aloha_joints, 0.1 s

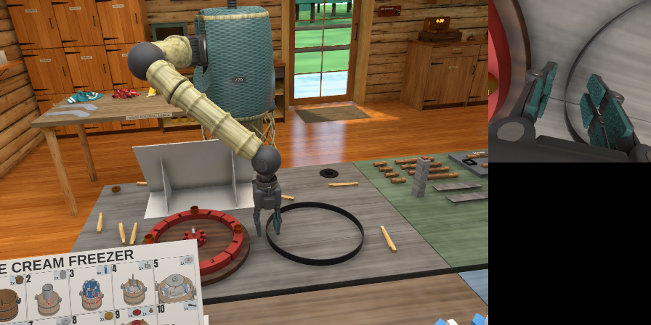R joints 97 13 52 80 -75 -56 60, 815 18 43, 0 0 -100, 0 100 0, 44. Torso joints 745. Base. Camera 1705 -115 696, -90 7 -43, 10 99 -5
[1.694, 0.227, 0.903, 1.398, -1.309, -0.974, 1.046, 0.39, 0.745, 0.000, 0.000, 0.000]

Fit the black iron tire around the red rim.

[1.690, 0.226, 0.899, 1.395, -1.311, -0.969, 1.045, 0.19, 0.745, 0.000, 0.000, 0.000]
